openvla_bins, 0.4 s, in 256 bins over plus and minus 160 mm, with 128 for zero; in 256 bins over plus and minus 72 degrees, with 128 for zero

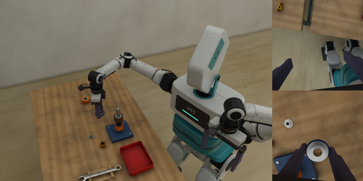R -215 131 1478, 0 78 63, 5 -63 78, 55. L 327 263 996, 0 78 63, -65 -48 59, 128. Base. Camera 1129, 0 -78 -63

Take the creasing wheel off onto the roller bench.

118 169 168 128 128 128 92 128 128 128 128 128 128 255 128 128 128
